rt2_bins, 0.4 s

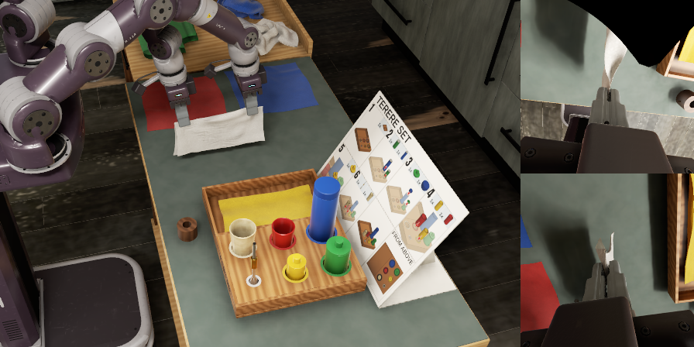R 566 8 167, 12 1 -99, 1 -100 0, 7. L 388 2 166, 12 -5 -99, 0 -100 6, 2. Base. Camera 226 -1248 1158, 21 70 -68, 96 -26 2

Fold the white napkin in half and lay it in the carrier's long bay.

0 128 128 128 128 128 128 243 128 128 128 128 128 128 255 128 128 128
